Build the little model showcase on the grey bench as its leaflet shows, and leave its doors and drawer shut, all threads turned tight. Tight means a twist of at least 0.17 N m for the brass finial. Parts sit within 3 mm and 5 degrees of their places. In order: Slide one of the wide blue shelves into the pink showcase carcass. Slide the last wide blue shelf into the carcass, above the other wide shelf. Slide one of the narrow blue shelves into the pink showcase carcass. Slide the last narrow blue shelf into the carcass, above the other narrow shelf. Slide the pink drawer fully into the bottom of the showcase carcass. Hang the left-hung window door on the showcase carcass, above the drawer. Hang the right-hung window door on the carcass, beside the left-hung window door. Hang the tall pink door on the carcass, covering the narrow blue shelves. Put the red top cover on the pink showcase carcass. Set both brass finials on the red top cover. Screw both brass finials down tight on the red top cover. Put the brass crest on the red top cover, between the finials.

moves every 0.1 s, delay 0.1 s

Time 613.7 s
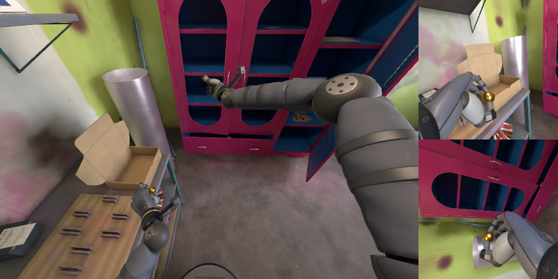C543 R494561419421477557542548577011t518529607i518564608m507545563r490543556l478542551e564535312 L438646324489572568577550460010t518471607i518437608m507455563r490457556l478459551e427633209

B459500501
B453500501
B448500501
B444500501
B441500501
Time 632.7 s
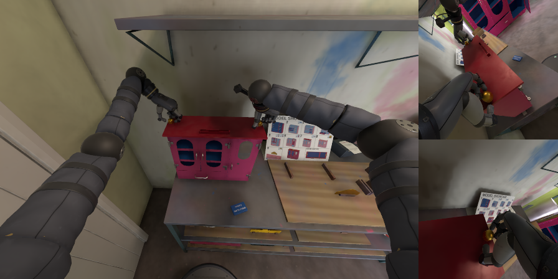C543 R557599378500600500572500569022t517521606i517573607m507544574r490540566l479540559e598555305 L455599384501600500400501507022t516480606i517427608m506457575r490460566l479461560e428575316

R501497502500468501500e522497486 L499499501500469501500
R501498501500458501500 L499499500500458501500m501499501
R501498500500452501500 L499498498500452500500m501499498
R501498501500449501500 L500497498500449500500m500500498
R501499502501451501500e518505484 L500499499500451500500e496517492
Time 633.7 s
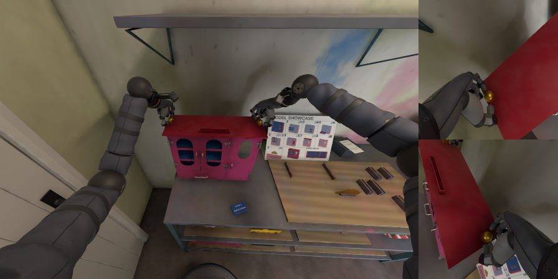C543 R558597380500600499428501570022t517521606i517573607m507544574r490540566l478539560e611560295 L455597384500600500497500400022t516480606i517427608m506457575r490460566l479461560e425600305

R499501501501454501500 L501501499499455500500e516493508
R498501501501464501500 L501501499499464500500
R498500500501476500500 L499500500500476501500e505490507
R499500499500482500500 L500500499500483501500e500489506
R499499499500484500500 L499499499500484500500e499488506
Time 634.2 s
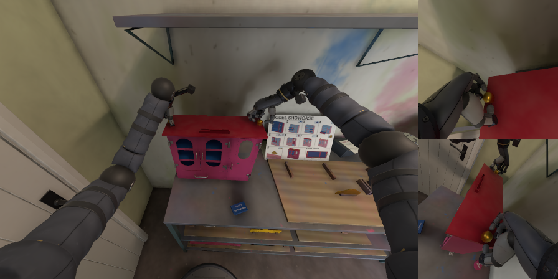C543 R557598380499600500402499520022t517521606i517573607m507544574r490540566l478539560e601561303 L455598383500600500551500414022t516480606i517427608m506457575r490460566l479461560e431598307

R499500500500484499500 L500500499499484500500e501488506
R500501501500484499500 L502499500500485500500e488476509
R500501501500488500500 L501500500500488500500e478470509
R500500500500494500500 L497501500499493500500
hold
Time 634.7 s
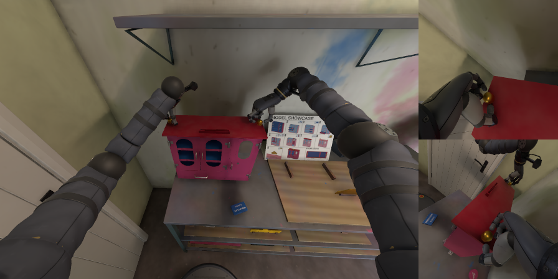C543 R557598380499600499400499494022t517521606i517573607m507544574r490540566l478539560e590559309 L455598383500600500572500430022t516480606i517427608m506457575r490460566l479461560e425586311

hold
Rt500505500i500495500 Lt501495500i501505500
R500500500
Ri500495500 Li500505500
Ri500495500 Lt500498500i500505500
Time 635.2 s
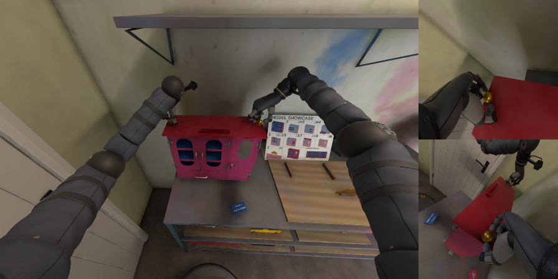C543 R557598381500600499400500494016t517525606i517568607m507544574r490540566l478539560e589559309 L455598383500600499572500430015t517475606i517432608m506457575r490460566l479461560e425586312

Rt500501500i500495500 L500500499t500498500i500505500
Rt501502500i501495500 Lt500503500i501505500
Rt501503500i500501500 Li501505500
Rt501504500i500501500 Lt500501500i500501499
Rt500499500i500499500 Lt500495499i500503498m500500499r500500499l500500499
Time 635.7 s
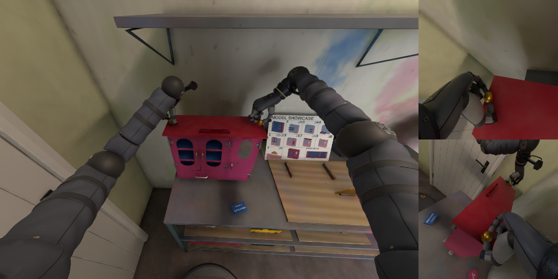C543 R557598381500600499400500494011t518528606i518566608m507544574r490540566l478539560e589559309 L455598383500600499572499430014t517477606i518437608m506457574r490460566l479461560e425586312

Rt500502499i501495499m500500499r500500499l500500499 Lt501492498i501505497m500500497r500500497l501500497
Rt500505498i501492497m500500497r500500497l501500497 Lt500492498i501507497
Rt500507497i501491496 Lm500500497r500500497l501499497
R501500500500510500500m500500497r500500497l501501497 L500500500500510500500t500493498i501508497m500500497r500500497l501499497
R502500500500526499500t501507498i502492497m500500497r500500497l501501497 L500500501500527500500m500500497e476502492
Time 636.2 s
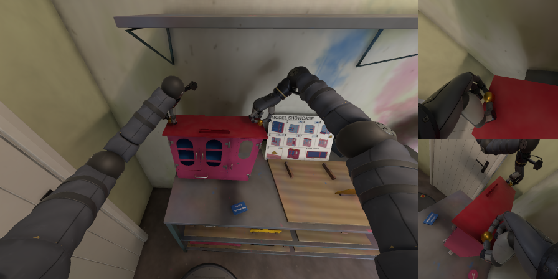C543 R557598381500600499400500499010t517529606i518563607m507544571r490540563l479539557e592560308 L455598383500600499567499426009t517472606i518437608m506457570r490460562l479460556e424587311

R503500499500538500500m500500497e546506473 L499500501500538500500i502509496m500500497r500500497l500500498
R502500498500544500500t501507497m500500497r500500497l500500498 L499501501500543499500m500500497l500500498
R502501498500546500500 L499501501500546499500m500500497r500499497l500500498
R502501498500546500500m500500497r500501497l500500498 L500501501500546499500
R501501498500544501500e519488484 L500501500500544500500m500500497l500499499
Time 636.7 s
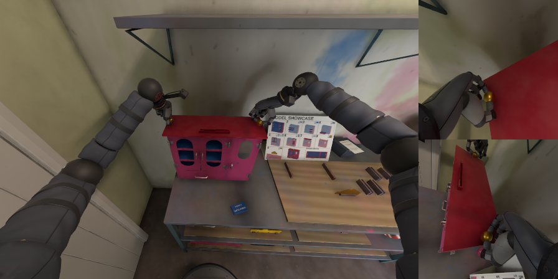C543 R558598380501600499429501571009t517530606i519564608m507544567r490540559l479540553e611560295 L455598384500600499495499400009t517471607i518437608m506457566r490459558l479460552e409588305

R501501498500543500500m500500497l500501498 L500501500501543500500m500499498r499499499l500499499
R500501497500544500500m500501498r499501499e503495498 L500501500500544499500
R500501497500546500500 L500501500500546499500
R499501497500549499500 L500501500500548500500m500499499r500499499l500499499
R499501497500552499500m500500499r500501499l500501499e478492519 L500501499500552500500
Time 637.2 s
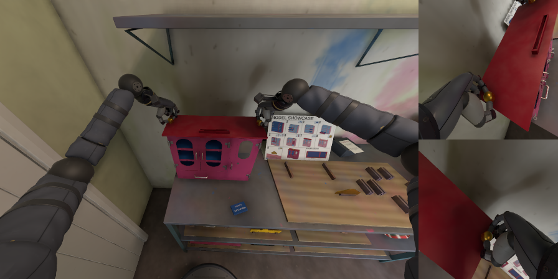C543 R558598379499600499506501600010t517530606i519564608m507545563r490541557l478541551e611556295 L455598384500600500422500437009t517471606i518436608m506456563r490458557l478459551e407584306

R498501498500551499500 L500501499500551499500
R498501498500546499500 L500501499500546499500
R498501499499541499500r500501499e469496520 L500501499499541500500t501496499i501509496r500499499
R498501500499528499500t501503499i500496499 L499501498499529501500t500498499i500504498
R498501500499512499500t500499500i500501500r500499500 Lt500501500i501500500r500501500
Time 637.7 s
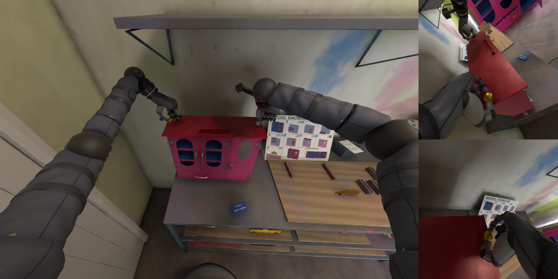C543 R557598379499600500574500567010t517530606i518564608m507545563r490543556l478542551e597553305 L456598385500600500400500510010t517471606i517436608m506455563r490457556l478458551e423568316

Rt500498500i500502500r500499501 L497501498500503500500t500502500i501498500r500501501
R499501500t500496501i500503500 L498501499t500503500i500497500
Rt500495501i500504500 Lt500504500i500497499
R500500500t500492501i499508499m500499504r500499502l500499503 Lt500507500i499493499m500501504r500501502l500501501
R500499499500501500500t500495500i499506500m500499506r500499506 Li499493499m500502507r500501506l501502505
